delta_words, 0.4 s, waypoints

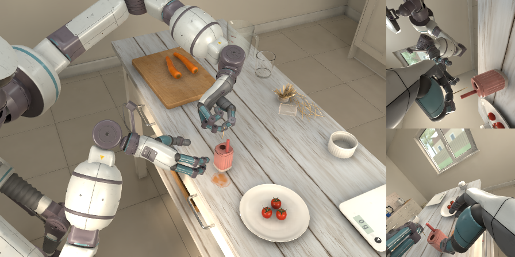R 16 813 779, 77 44 47, 53 -1 -85, 74, tips 21 11 153, 30 105 155, 6 105 155. L 105 782 843, 35 31 -88, 93 -2 37, 0, tips 24 -49 133, 28 -64 135, 9 -56 78. Camera 939, 1 68 74, 100 -2 0

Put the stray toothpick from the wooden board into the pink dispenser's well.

R near 1 tipaway 0 open 1t500500500i500501500m500500500 L right 2 down 6 near 10 tipnear 1t501492496i501507496m500500500
